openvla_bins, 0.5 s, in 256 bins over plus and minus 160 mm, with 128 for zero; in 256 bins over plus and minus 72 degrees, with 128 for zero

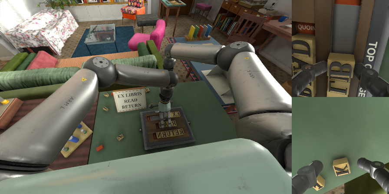R 147 -83 795, 0 58 81, -95 -26 19, 47, tips 0 -33 145, 23 102 129, 0 31 147, -23 102 129. L 113 122 674, 2 70 72, -15 -71 69, 33, tips 0 26 145, 23 -93 137, 0 -24 147, -23 -93 137. Base. Head -9 54. Camera 682, 0 -58 -81

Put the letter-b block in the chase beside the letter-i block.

128 128 128 128 128 128 96 128 128 128 128 128 128 128 128 128 128 128 128 128 132 132 135 127 129 65 128 131 129 128 128 128 128 124 129 128 128 128 128 128 128 128 128
